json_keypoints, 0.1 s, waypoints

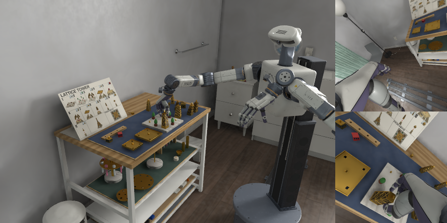R 691 -210 101, -20 25 -95, 67 -67 -32, 21, tips 15 22 124, 15 72 126, 6 43 73, -10 41 64, -21 39 58. L 406 363 299, 0 0 -100, -100 0 0, 96, tips 15 12 123, 21 -106 124, 4 -106 125, -13 -107 122, -28 -104 102. Base. Camera 975 1350 806, -18 -90 -40, -98 19 1
{"right": {"points": [715.0, -239.8, 214.5, 677.5, -195.8, 107.3, 705.3, -223.6, 94.2], "thumb": [15.1, 21.5, 124.4], "index": [14.9, 72.5, 125.5], "middle": [6.2, 43.4, 73.1], "ring": [-10.0, 41.2, 63.7], "little": [-21.3, 38.6, 58.4]}, "left": {"points": [405.6, 363.2, 418.8, 347.6, 363.2, 298.8, 463.6, 363.2, 298.8], "thumb": [15.0, 12.0, 123.1], "index": [21.1, -105.7, 124.2], "middle": [4.0, -106.2, 125.3], "ring": [-12.6, -106.9, 121.5], "little": [-28.2, -104.4, 102.2]}, "base": [0.0, 0.0, 0.000]}

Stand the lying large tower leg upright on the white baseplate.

{"right": {"points": [717.4, -247.3, 234.3, 680.0, -203.4, 127.1, 707.6, -231.0, 114.0], "thumb": [15.0, 21.7, 124.4], "index": [15.4, 72.5, 125.5], "middle": [6.1, 43.4, 74.2], "ring": [-9.9, 40.2, 65.8], "little": [-21.2, 38.8, 58.6]}, "base": [-0.1, -0.2, 0.000]}
